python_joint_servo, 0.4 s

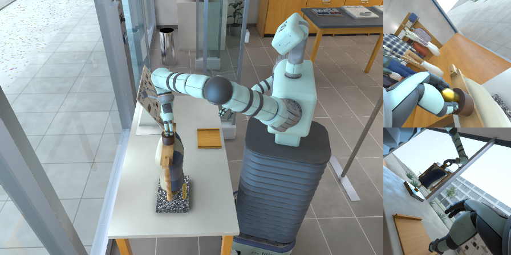R joints -16 59 -26 115 -29 21 53, 313 -217 120, 41 49 -77, 49 59 64, 64, tips 13 1 105, 20 78 105, 5 78 105. L joints 124 59 -122 87 -117 134 -74, 468 319 420, -1 0 -100, 52 -85 0, 19, tips 13 -23 104, 20 -55 106, 5 -54 105. Torso joints 306. Base. Camera 150 1110 1142, 21 -74 -64, -97 -26 -1
right.servo_j([-0.274, 1.025, -0.448, 2.012, -0.501, 0.375, 0.922])
right.gripper.move(0.064)
right.move_thumb(0.013, 0.001, 0.105)
right.move_index(0.020, 0.078, 0.105)
right.move_middle(0.005, 0.078, 0.105)
left.servo_j([2.168, 1.033, -2.124, 1.517, -2.046, 2.344, -1.283])
left.gripper.move(0.019)
left.move_thumb(0.013, -0.023, 0.104)
left.move_index(0.020, -0.055, 0.106)
left.move_middle(0.005, -0.054, 0.105)
torso.move(0.306)
base.move(0.000, 0.000, 0.000)

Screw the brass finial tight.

right.servo_j([-0.274, 1.025, -0.449, 2.012, -0.501, 0.374, 0.923])
right.gripper.move(0.065)
left.servo_j([2.253, 1.238, -2.097, 1.904, -2.213, 1.933, -1.581])
left.gripper.move(0.004)
left.move_thumb(0.012, -0.040, 0.098)
left.move_index(0.019, -0.045, 0.103)
left.move_middle(0.005, -0.047, 0.103)
